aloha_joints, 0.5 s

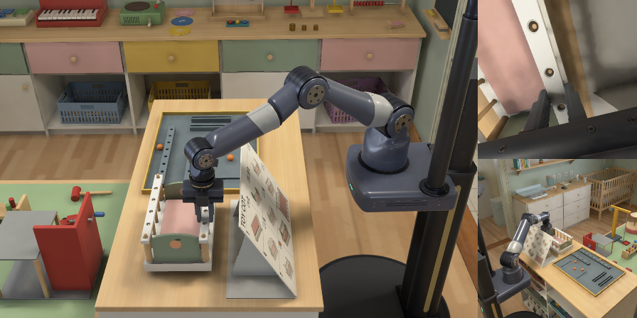R joints -26 65 39 0 76 118, 633 280 139, 0 -1 -100, -100 3 0, 23. Torso joints 589. Base. Camera 532 1481 1196, 0 -81 -58, -100 1 -2
[-0.456, 1.139, 0.676, -0.007, 1.330, 2.060, 0.21, 0.589, 0.000, 0.000, 0.000]

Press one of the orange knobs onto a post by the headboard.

[-0.457, 1.141, 0.678, -0.008, 1.327, 2.061, 0.39, 0.589, 0.000, 0.000, 0.000]
